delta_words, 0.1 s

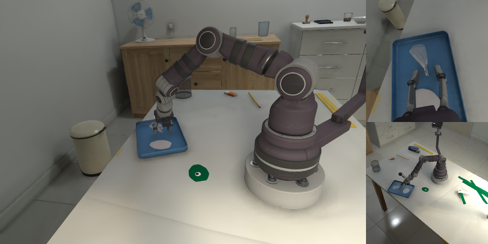R -92 369 688, -17 82 55, 95 0 30, 35. Camera 1147, -3 45 89, 100 6 0

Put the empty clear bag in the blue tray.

R right 0 open 5
